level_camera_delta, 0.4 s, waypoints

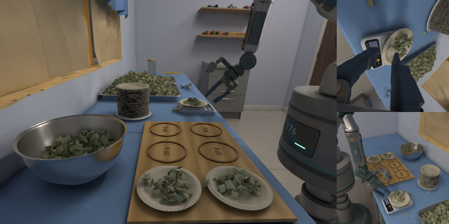R 223 241 974, -59 75 29, -72 -65 23, 36. Base. Camera 342, 1 33 94, 100 -3 0

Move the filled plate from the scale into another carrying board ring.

R510510511501481525488 B500500500
